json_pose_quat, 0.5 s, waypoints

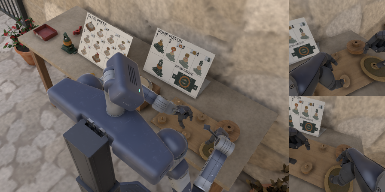R 429 -242 109, 1 42 -91, 100 -2 0, 33, tips 15 13 124, 15 80 126, 6 44 75, -10 40 66, -21 39 60. L 431 -96 108, -1 -42 -91, -100 2 0, 34, tips 15 -13 124, 15 -80 126, 6 -43 74, -10 -40 66, -21 -39 60. Base. Camera -357 -465 1315, 49 42 -76, 65 -76 0
{"right": {"position": [0.429, -0.242, 0.109], "rotation": [0.152, -0.696, -0.684, -0.155], "gripper": 0.033, "thumb": [0.015, 0.013, 0.124], "index": [0.015, 0.080, 0.126], "middle": [0.006, 0.044, 0.075], "ring": [-0.010, 0.040, 0.066], "little": [-0.021, 0.039, 0.060]}, "left": {"position": [0.431, -0.096, 0.108], "rotation": [0.154, 0.684, -0.697, 0.150], "gripper": 0.034, "thumb": [0.015, -0.013, 0.124], "index": [0.015, -0.080, 0.126], "middle": [0.006, -0.043, 0.074], "ring": [-0.010, -0.040, 0.066], "little": [-0.021, -0.039, 0.060]}, "base": [0.000, 0.000, 0.000]}

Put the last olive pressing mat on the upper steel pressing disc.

{"right": {"position": [0.412, -0.352, 0.074], "rotation": [0.144, -0.726, -0.654, -0.157], "middle": [0.006, 0.044, 0.074]}, "left": {"position": [0.427, -0.206, 0.076], "rotation": [0.160, 0.653, -0.726, 0.145], "index": [0.015, -0.081, 0.125], "middle": [0.006, -0.044, 0.075], "ring": [-0.011, -0.040, 0.066]}}
